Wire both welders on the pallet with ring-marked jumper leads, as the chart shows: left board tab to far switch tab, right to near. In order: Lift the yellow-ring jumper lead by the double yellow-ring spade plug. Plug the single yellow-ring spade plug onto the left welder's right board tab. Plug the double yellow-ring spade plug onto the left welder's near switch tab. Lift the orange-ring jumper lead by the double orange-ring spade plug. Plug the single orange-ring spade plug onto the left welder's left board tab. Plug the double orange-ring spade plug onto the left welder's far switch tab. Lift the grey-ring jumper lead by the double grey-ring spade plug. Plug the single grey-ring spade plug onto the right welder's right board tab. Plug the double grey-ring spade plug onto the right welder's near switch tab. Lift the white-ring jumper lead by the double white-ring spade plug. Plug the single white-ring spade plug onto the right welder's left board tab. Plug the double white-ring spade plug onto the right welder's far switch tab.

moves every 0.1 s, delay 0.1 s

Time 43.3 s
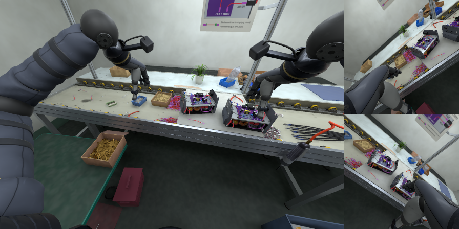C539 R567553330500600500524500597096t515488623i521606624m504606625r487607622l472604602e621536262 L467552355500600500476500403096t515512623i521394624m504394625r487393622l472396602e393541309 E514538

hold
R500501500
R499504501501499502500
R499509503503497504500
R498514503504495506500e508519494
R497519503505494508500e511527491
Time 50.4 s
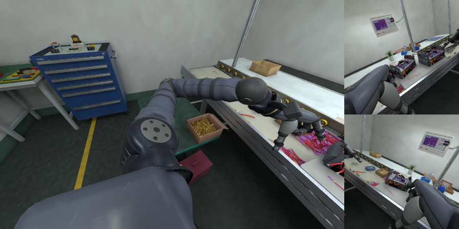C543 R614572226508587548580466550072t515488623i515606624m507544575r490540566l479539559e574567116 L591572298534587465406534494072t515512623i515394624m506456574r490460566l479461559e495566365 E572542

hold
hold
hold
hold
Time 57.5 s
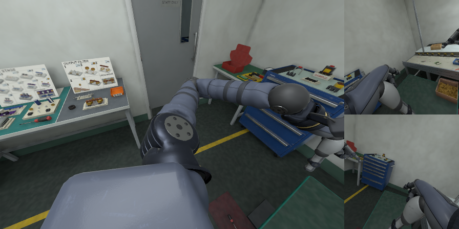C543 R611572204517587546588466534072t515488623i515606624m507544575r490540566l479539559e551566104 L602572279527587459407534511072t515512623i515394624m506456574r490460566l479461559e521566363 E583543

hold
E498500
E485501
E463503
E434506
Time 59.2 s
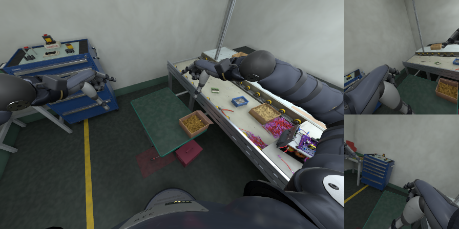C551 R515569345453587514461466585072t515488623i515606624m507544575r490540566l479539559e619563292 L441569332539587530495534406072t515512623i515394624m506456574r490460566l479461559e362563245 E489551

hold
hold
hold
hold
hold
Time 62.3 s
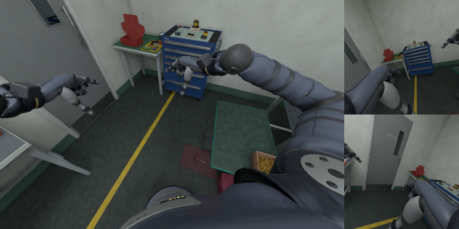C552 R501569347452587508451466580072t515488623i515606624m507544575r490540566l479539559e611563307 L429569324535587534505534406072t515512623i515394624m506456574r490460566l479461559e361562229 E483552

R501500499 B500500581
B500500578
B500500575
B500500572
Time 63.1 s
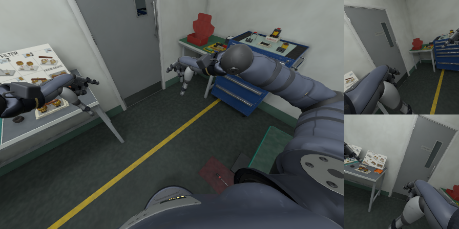C552 R501569347452587508451466580072t515488623i515606624m507544575r490540566l479539559e613563304 L429569324535587534505534406072t515512623i515394624m506456574r490460566l479461559e361562232 E483552

B500500551
R501500500 B500500546
B500500540
B500500535
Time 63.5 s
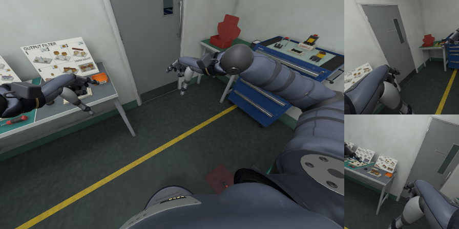C552 R501569347452587508451466580072t515488623i515606624m507544575r490540566l479539559e612563305 L429569324535587534505534406072t515512623i515394624m506456574r490460566l479461559e361563231 E483552

L501500500 B500500529
R501500500 B500500522
B500500516
R502500500 L501500501 B500500510
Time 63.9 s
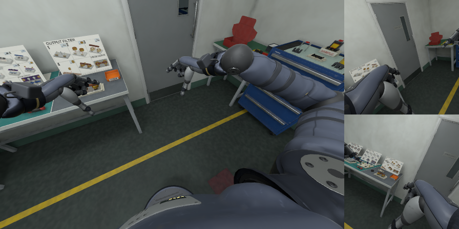C552 R501569347452587508451466580072t515488623i515606624m507544575r490540566l479539559e612563306 L429569325535587534505534406072t515512623i515394624m506456574r490460566l479461559e361563230 E483552

hold
B502500498
B506500494
B511500490
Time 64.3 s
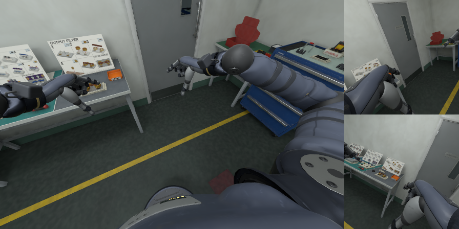C552 R501569347452587508451466580072t515488623i515606624m507544575r490540566l479539559e611563306 L429569325535587534505534406072t515512623i515394624m506456574r490460566l479461559e361563229 E483552

B515500486
B520500482
B524500478
L501500501 B528499474
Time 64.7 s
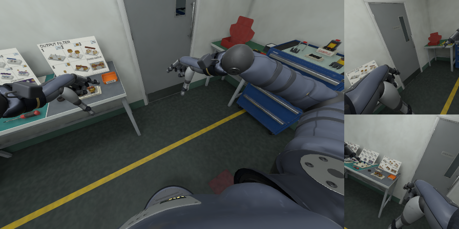C552 R501569347452587508451466580072t515488623i515606624m507544575r490540566l479539559e611563306 L429569325535587534505534406072t515512623i515394624m506456574r490460566l479461559e362563227 E483552

R501500501 B532499470
R501500501 B536499469
B540499466
B543498461
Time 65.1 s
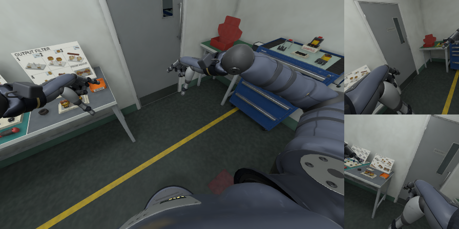C552 R502569347452587508451466580072t515488623i515606624m507544575r490540566l479539559e611563306 L429569325535587534505534406072t515512623i515394624m506456574r490460566l479461559e362563226 E483552

B547498457
B550498456
B554498454
L501500501 B557497450
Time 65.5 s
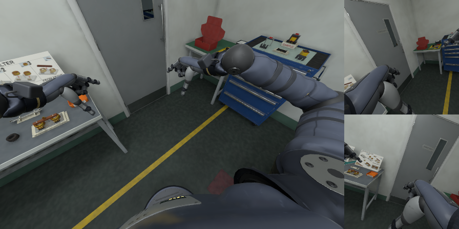C552 R502569347452587508451466580072t515488623i515606624m507544575r490540566l479539559e611563305 L429569325535587534505534406072t515512623i515394624m506456574r490460566l479461559e362563225 E483552

B559497447
B562497446
R502500500 B564497444
L501500501 B566496441
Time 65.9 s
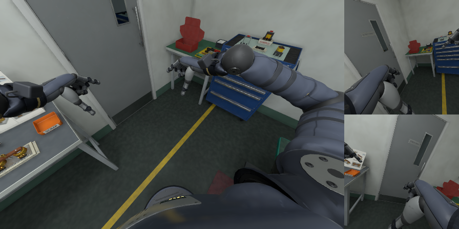C552 R502569347452587508451466580072t515488623i515606624m507544575r490540566l479539559e612563306 L430569325535587534505534406072t515512623i515394624m506456574r490460566l479461559e361563230 E483552

B568496439
B570496439
B572496437
B573495436
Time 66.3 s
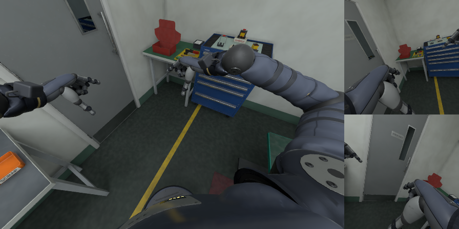C552 R502569347452587508451466580072t515488623i515606624m507544575r490540566l479539559e611563305 L430569325535587534505534406072t515512623i515394624m506456574r490460566l479461559e362563223 E483552

B573495435
B574495436
R502500500 B574495436
B574495435
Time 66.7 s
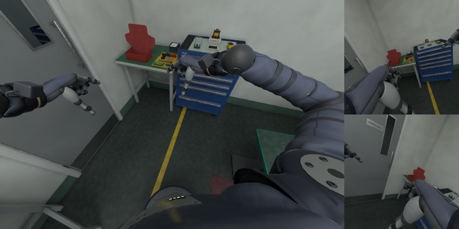C552 R502569347452587508451466580072t515488623i515606624m507544575r490540566l479539559e611563305 L430569325535587534505534406072t515512623i515394624m506456574r490460566l479461559e363563223 E483552

B574495436
B574495436
B573495436
B572495438
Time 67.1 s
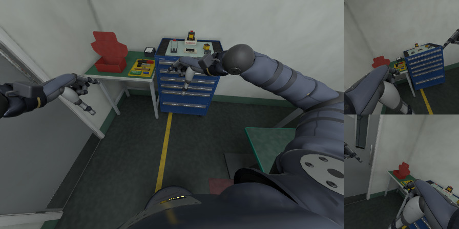C552 R502569347452587508451466580072t515488623i515606624m507544575r490540566l479539559e611563305 L430569325535587534505534406072t515512623i515394624m506456574r490460566l479461559e363563222 E483552

B571495439
B569496440
B567496442
B565496443
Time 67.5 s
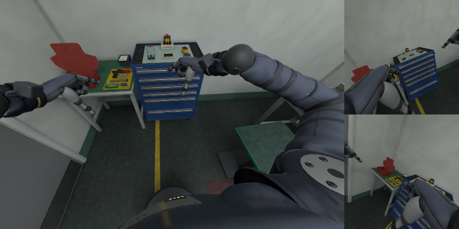C552 R502569347452587508451466580072t515488623i515606624m507544575r490540566l479539559e611563304 L430569325535587534505534406072t515512623i515394624m506456574r490460566l479461559e362563223 E483552

B564496445
B561496448
B558497451
B555497454
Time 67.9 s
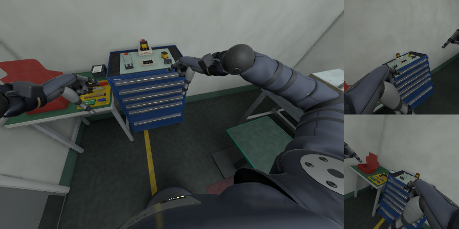C552 R502569347452587508451466580072t515488623i515606624m507544575r490540566l479539559e611563305 L430569325535587534505534406072t515512623i515394624m506456574r490460566l479461559e362563224 E483552

B552497456
B549498459
B546498464
B542498466
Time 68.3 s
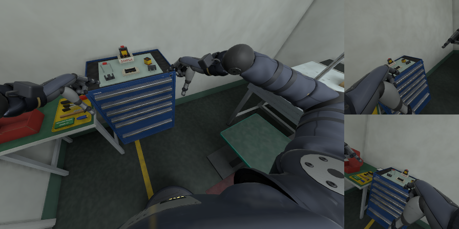C552 R502569347452587508451466580072t515488623i515606624m507544575r490540566l479539559e612563306 L430569325535587534505534406072t515512623i515394624m506456574r490460566l479461559e361563230 E483552

B538498469
R500499498 L500499498 B534499474
R500499498 B530499478
B526499480
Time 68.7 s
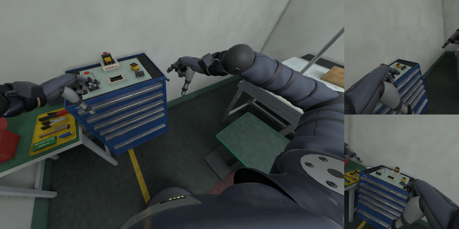C552 R502569347452587508451466580072t515488623i515606624m507544575r490540566l479539559e611563305 L429569325535587534505534406072t515512623i515394624m506456574r490460566l479461559e362563227 E483552

B522499484
B518500488
R500499499 B513500491
B509500493
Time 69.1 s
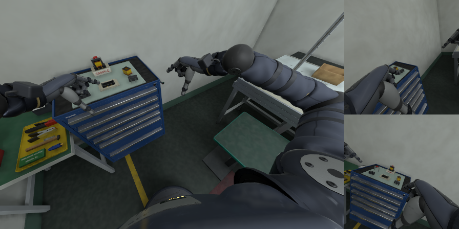C552 R502569347452587508451466580072t515488623i515606624m507544575r490540566l479539559e611563305 L429569325535587534505534406072t515512623i515394624m506456574r490460566l479461559e361563228 E483552

B505500496
L500499498 B505500497
R500500499 B513500496
B527500495
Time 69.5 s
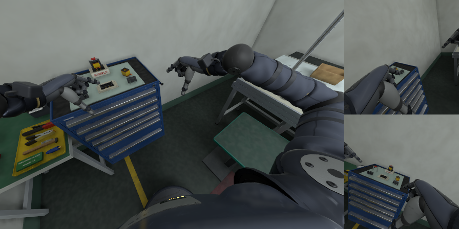C552 R501569347452587508451466580072t515488623i515606624m507544575r490540566l479539559e611563306 L429569325535587534505534406072t515512623i515394624m506456574r490460566l479461559e361563230 E483552

B540500496
B550500497
B557500495
B559500495
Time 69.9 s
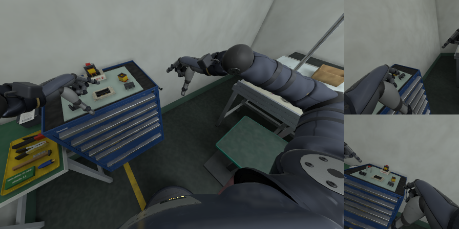C552 R501569347452587508451466580072t515488623i515606624m507544575r490540566l479539559e612563303 L429569325535587534506534406072t515512623i515394624m506456574r490460566l479461559e362563226 E483552

B557500494
B552500494
B543500495
B531500497
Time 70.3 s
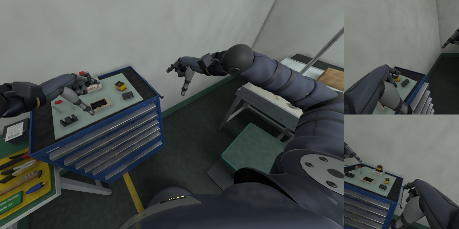C552 R501569347452587508451466580072t515488623i515606624m507544575r490540566l479539559e612563303 L429569325535587534505534406072t515512623i515394624m506456574r490460566l479461559e362563226 E483552

B517500499
hold
hold
hold
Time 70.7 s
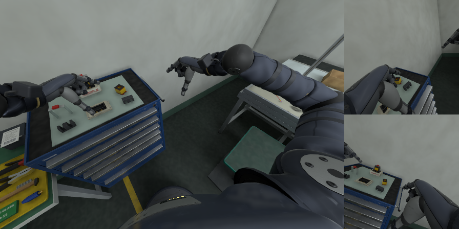C552 R501570347452587508451466580072t515488623i515606624m507544575r490540566l479539559e612563305 L429569325535587533505534406072t515512623i515394624m506456574r490460566l479461559e361563228 E483552

hold
hold
hold
hold
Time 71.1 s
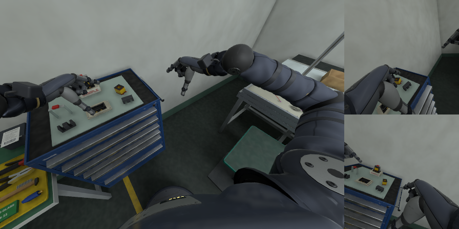C552 R501569347452587508451466580072t515488623i515606624m507544575r490540566l479539559e611563306 L429569325535587534505534406072t515512623i515394624m506456574r490460566l479461559e361563229 E483552

hold
hold
hold
B502500498
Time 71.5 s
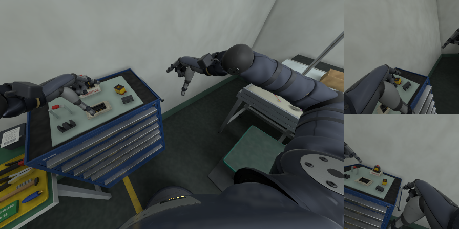C552 R501569347452587508451466580072t515488623i515606624m507544575r490540566l479539559e611563306 L429569325535587534505534406072t515512623i515394624m506456574r490460566l479461559e361563230 E483552

B507500492
B513500483
B520500474
R501501503 B528499465
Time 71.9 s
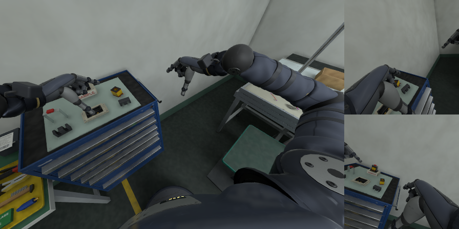C552 R501569347452587508451466580072t515488623i515606624m507544575r490540566l479539559e611563307 L429569325535587534505534406072t515512623i515394624m506456574r490460566l479461559e361563228 E483552

L501501504 B535499457
R501501503 B540498450
B545498443
B550497437
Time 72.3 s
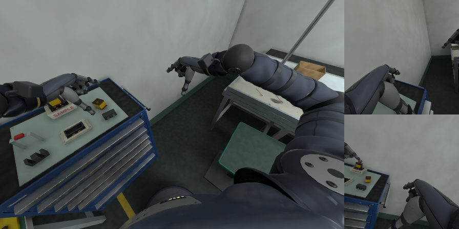C552 R502569347452587508451466580072t515488623i515606624m507544575r490540566l479539559e610563306 L429569325535587534506534406072t515512623i515394624m506456574r490460566l479461559e362563224 E483552

B554497431
B557496426
R502501502 L502500502 B559496423
B561496422
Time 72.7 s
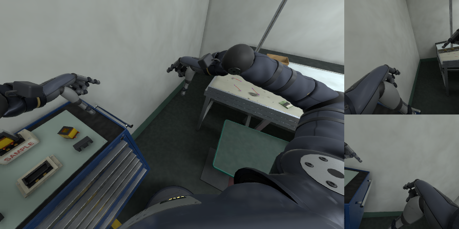C552 R502569347452587508451466580072t515488623i515606624m507544575r490540566l479539559e610563306 L430569325535587534505534406072t515512623i515394624m506456574r490460566l479461559e362563223 E483552

L502500500 B562495421
B561495420
B560495423
B559496426
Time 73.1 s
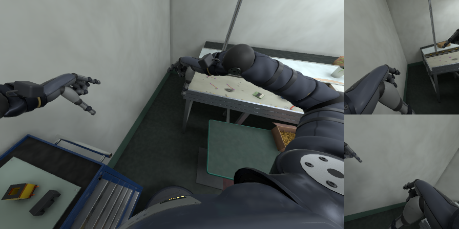C552 R502569347452587508451466580072t515488623i515606624m507544575r490540566l479539559e611563305 L430569325535587534505534406072t515512623i515394624m506456574r490460566l479461559e362563223 E483552

B556496429
B552496432
B548496438
R501499498 B544497446
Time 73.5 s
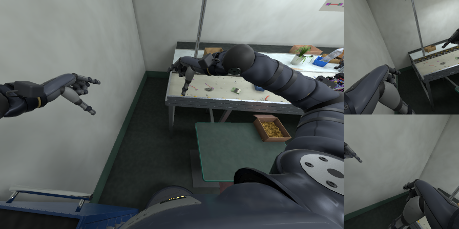C552 R502569347452587508451466580072t515488623i515606624m507544575r490540566l479539559e611563305 L430569325535587534505534406072t515512623i515394624m506456574r490460566l479461559e362563224 E483552

B538498454
L499499498 B532498460
B525498467
R500499497 B518499477
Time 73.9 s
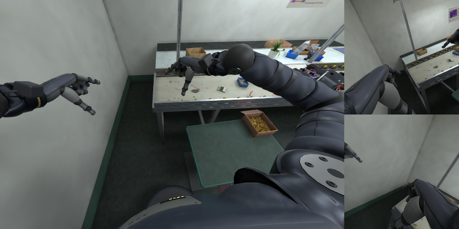C552 R502569347452587508451466580072t515488623i515606624m507544575r490540566l479539559e611563305 L430569325535587534505534406072t515512623i515394624m506456574r490460566l479461559e362563226 E483552

B511499488
R499499497 L499499496 B505499494
B500499495
B499499489
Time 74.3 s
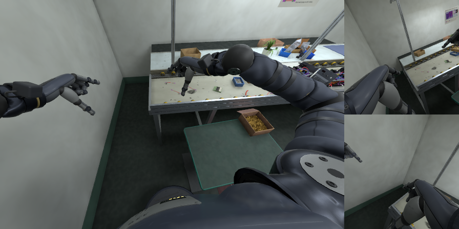C552 R501569347452587508451466580072t515488623i515606624m507544575r490540566l479539559e611563306 L429569325535587534505534406072t515512623i515394624m506456574r490460566l479461559e361563229 E483552

B500499481
B500499475
L502500503 B500499470
R501500501 L501500501 B500499464
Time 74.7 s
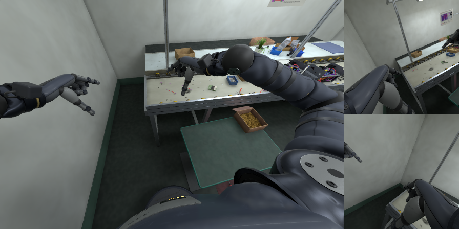C552 R501569347452587508451466580072t515488623i515606624m507544575r490540566l479539559e610563307 L429569325535587534505534406072t515512623i515394624m506456574r490460566l479461559e361563228 E483552

B500499459
L500499497 B502499448
R501499497 B505499437
L501500501 B508499428
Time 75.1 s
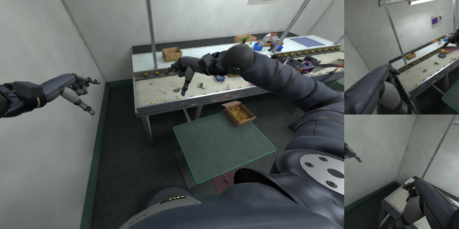C552 R502569347452587508451466580072t515488623i515606624m507544575r490540566l479539559e610563309 L429569325535587534505534406072t515512623i515394624m506456574r490460566l479461559e361563228 E483552

B512500418
L501501503 B513501411
B503501427
B497501429
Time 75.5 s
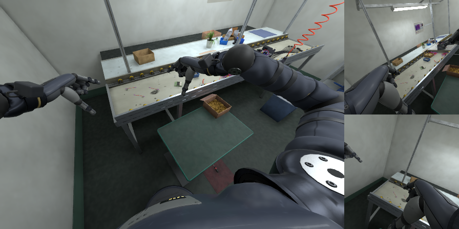C552 R502570346452587508451466580072t515488623i515606624m507544575r490540566l479539559e610562307 L430569325535587533505534406072t515512623i515394624m506456574r490460566l479461559e361563225 E483552

B495501425
R502496492 L501496492 B495501422
B496500419
B497500418
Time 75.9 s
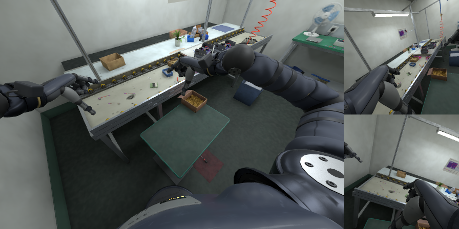C552 R502569347452587508451465580072t515488623i515606624m507544575r490540566l479539559e609563311 L430569325535587534505535406072t515512623i515394624m506456574r490460566l479461559e361563228 E483552

B498500416
B499500416
B500500416
B500500416
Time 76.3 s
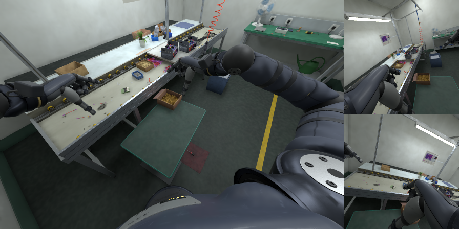C552 R502569347452587508451466580072t515488623i515606624m507544575r490540566l479539559e609563309 L430569325535587534505534406072t515512623i515394624m506456574r490460566l479461559e361563226 E483552

B500500417
R499500501 B500500419
B500500421
B500500423
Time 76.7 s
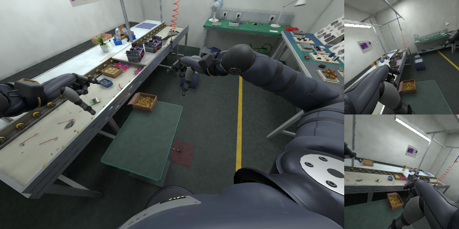C552 R502569347452587508451466580072t515488623i515606624m507544575r490540566l479539559e609563309 L430569325535587534505534406072t515512623i515394624m506456574r490460566l479461559e361563226 E483552

B500500426
B499500430
B499500434
B500500438
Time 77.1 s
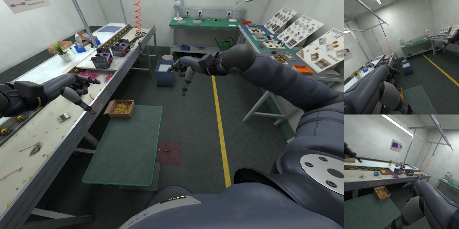C552 R502569347452587508451466580072t515488623i515606624m507544575r490540566l479539559e609563308 L430569325535587534505534406072t515512623i515394624m506456574r490460566l479461559e361563227 E483552

B500500442
B500500447
L499500499 B500500452
B500500458
